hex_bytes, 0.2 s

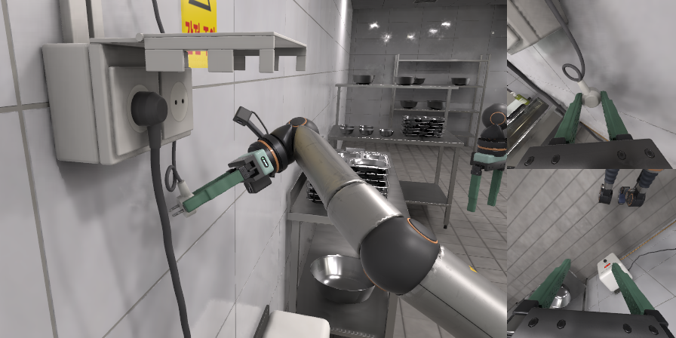R 604 342 927, 0 100 0, -87 0 -49, 80. L -98 204 545, -80 38 -47, -37 31 87, 34. Camera 1494, 0 26 96, 100 -1 0

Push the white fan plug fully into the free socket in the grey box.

80080080080080080000081377C79B7AB8F8B60FFF
